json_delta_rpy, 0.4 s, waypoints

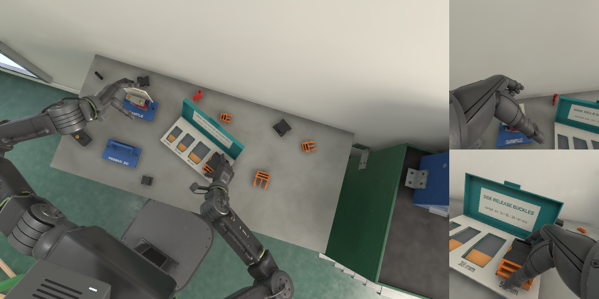R 452 -25 875, 13 45 -88, 99 -11 9, 55, tips 13 -8 104, 13 83 106, 5 38 52, -9 36 47, -18 35 43. L 461 272 1062, 29 -51 -81, -86 -50 0, 81, tips 13 10 103, 18 -89 104, 3 -90 105, -11 -90 102, -24 -88 86. Base. Camera 370 -91 1911, 14 7 -99, 56 -83 2

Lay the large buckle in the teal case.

{"right": {"position": {"x": 1.5, "y": 1.6, "z": -2.3}, "rotation": {"roll": 0.3, "pitch": 3.6, "yaw": 0.0}, "grip": 0.51, "thumb": {"thumb_x": 0.2, "thumb_y": 17.7, "thumb_z": 2.8}, "index": {"index_x": 0.1, "index_y": -13.1, "index_z": 2.6}, "middle": {"middle_x": 0.0, "middle_y": 0.0, "middle_z": -0.1}, "ring": {"ring_x": -0.1, "ring_y": 0.2, "ring_z": -0.2}, "little": {"little_x": 0.3, "little_y": 0.0, "little_z": 0.0}}, "left": {"rotation": {"roll": 0.1, "pitch": 0.0, "yaw": 0.0}}}
